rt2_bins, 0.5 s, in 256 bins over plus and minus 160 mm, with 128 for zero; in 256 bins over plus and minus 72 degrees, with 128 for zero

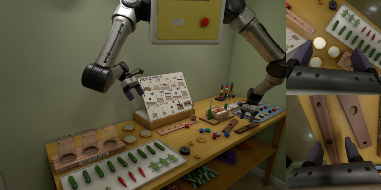R 189 -528 69, -10 21 -97, 90 43 0, 54. L 93 214 279, -35 -51 -79, -84 55 2, 94. Base. Camera -874 232 594, 95 -5 -31, -5 -100 0

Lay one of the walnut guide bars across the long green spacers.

0 121 118 117 123 126 132 109 128 128 128 128 128 128 0 128 128 128
